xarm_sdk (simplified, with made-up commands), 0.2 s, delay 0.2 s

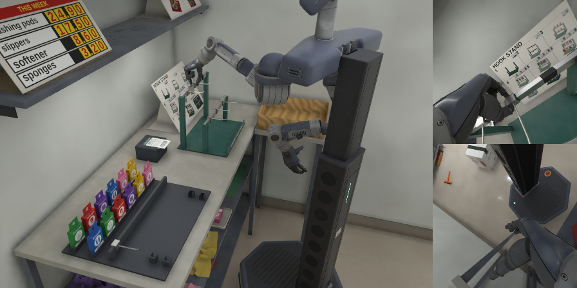R 147 -229 -22, -10 -90 -43, -49 42 -76, 96, tips 15 -12 123, 21 106 124, 4 106 125, -13 107 122, -28 104 102. L 688 -13 292, 1 1 -100, -92 -38 -2, 9, tips 18 -29 125, 19 -61 127, 6 -45 63, -10 -43 56, -22 -42 51. Base. Camera -536 1167 944, 58 -64 -51, -74 -68 1
right.set_servo_cartesian([146.9, -229.4, -22.0, -119.6, -29.1, -171.0])
right.set_gripper_position(850)
right.move_thumb(14.9, -12.0, 123.1)
right.move_index(21.1, 105.7, 124.2)
right.move_middle(4.0, 106.3, 125.3)
right.move_ring(-12.5, 106.7, 121.6)
right.move_little(-28.1, 104.4, 102.2)
left.set_servo_cartesian([688.5, -12.7, 292.4, -179.1, 0.0, -67.7])
left.set_gripper_position(80)
left.move_thumb(18.3, -28.9, 124.8)
left.move_index(18.9, -60.7, 126.5)
left.move_middle(6.4, -45.2, 62.8)
left.move_ring(-10.1, -42.7, 55.7)
left.move_little(-21.9, -41.9, 51.2)
base.move(0.0, 0.0, 0.0)

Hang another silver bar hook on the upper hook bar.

right.set_servo_cartesian([147.0, -229.4, -22.0, -119.5, -29.1, -171.1])
left.set_servo_cartesian([688.5, -12.7, 292.2, -179.1, 0.0, -67.7])
left.set_gripper_position(186)
left.move_thumb(16.2, -21.2, 124.3)
left.move_index(16.5, -70.1, 125.9)
left.move_middle(6.5, -43.6, 69.5)
left.move_ring(-10.2, -41.7, 59.7)
left.move_little(-21.0, -39.8, 55.8)
base.move(-0.2, 0.1, 0.0)
